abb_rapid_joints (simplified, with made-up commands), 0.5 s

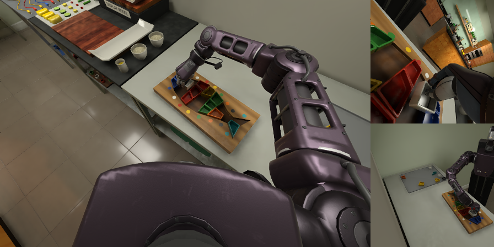R joints 83 16 -95 66 129 -71 -104, 499 55 64, 12 23 -97, -75 65 6, 0, tips 14 33 105, 21 44 106, 5 45 106, -9 36 47, -18 35 43. Torso joints 665. Base. Camera 111 4 503, 41 4 -91, 11 -99 0
MoveAbsJ [83.1,15.8,-94.9,65.8,129.2,-70.8,-103.8], v10, fine, tool0;
g_MoveTo 0.0;
Set_thumb [14.1,33.4,104.7];
Set_index [20.9,43.9,105.8];
Set_middle [4.9,44.5,105.6];
Set_ring [-8.9,35.9,47.3];
Set_little [-18.4,34.8,43.0];
Set_torso [664.8];
Set_base [0.0,0.0,0.0];

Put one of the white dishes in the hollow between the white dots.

MoveAbsJ [80.4,14.5,-94.9,63.2,127.6,-71.2,-107.3], v50, fine, tool0;
Set_thumb [16.1,49.3,97.7];
Set_index [17.9,35.0,102.6];
Set_middle [4.2,37.6,101.7];
Set_ring [-8.6,35.7,47.1];
Set_little [-18.1,34.8,43.0];
